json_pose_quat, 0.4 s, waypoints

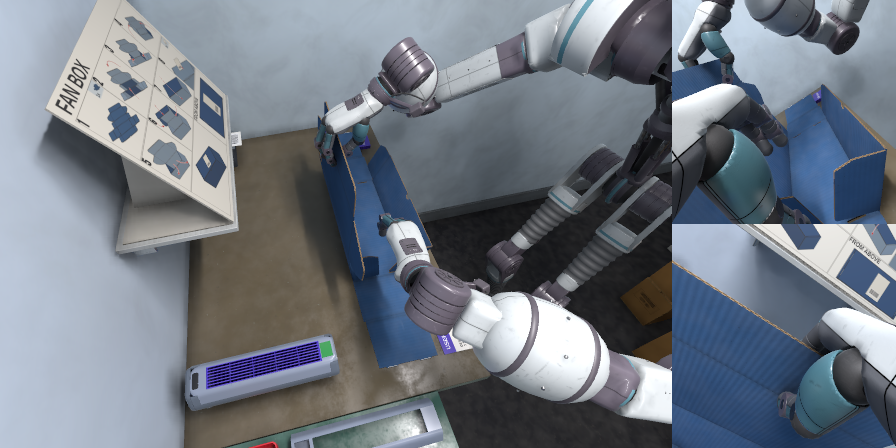R 643 -359 273, 16 -6 -99, 93 -33 17, 0, tips 19 57 148, 31 73 153, 6 74 153. L 639 -116 171, -11 -39 -91, 26 87 -41, 83, tips 21 -6 153, 30 -110 155, 6 -110 155. Base. Camera 966 204 846, -29 -54 -79, -86 51 -3
{"right": {"position": [0.643, -0.359, 0.273], "rotation": [0.069, 0.814, 0.575, 0.050], "gripper": 0.000, "thumb": [0.019, 0.057, 0.148], "index": [0.031, 0.073, 0.153], "middle": [0.006, 0.074, 0.153]}, "left": {"position": [0.639, -0.116, 0.171], "rotation": [0.025, -0.141, -0.968, 0.207], "gripper": 0.083, "thumb": [0.021, -0.006, 0.153], "index": [0.030, -0.110, 0.155], "middle": [0.006, -0.110, 0.155]}, "base": [0.000, 0.000, 0.000]}

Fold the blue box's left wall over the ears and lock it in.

{"right": {"position": [0.644, -0.355, 0.264], "rotation": [0.062, 0.812, 0.578, 0.046], "thumb": [0.026, 0.075, 0.140], "index": [0.029, 0.056, 0.146], "middle": [0.006, 0.065, 0.149]}, "left": {"position": [0.697, -0.032, 0.155], "rotation": [0.033, -0.139, -0.962, 0.232], "gripper": 0.084, "thumb": [0.022, -0.005, 0.153]}}
